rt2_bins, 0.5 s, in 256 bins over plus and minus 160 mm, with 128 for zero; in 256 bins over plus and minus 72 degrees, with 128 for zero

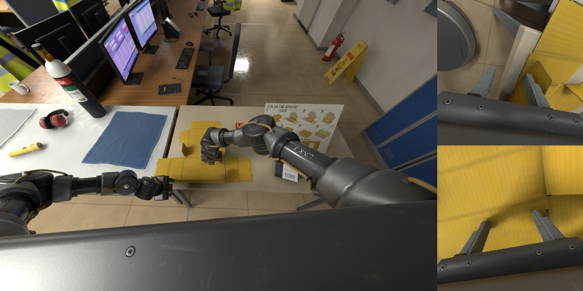R 522 1 17, 21 -2 -98, -8 -100 0, 80. L 373 226 30, 28 -19 -94, 96 -2 29, 54. Base. Head -4 57. Camera 116 -5 813, 54 -4 -84, -8 -100 0

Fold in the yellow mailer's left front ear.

0 128 128 128 128 128 128 68 148 91 135 128 127 128 142 128 128 128 128 128
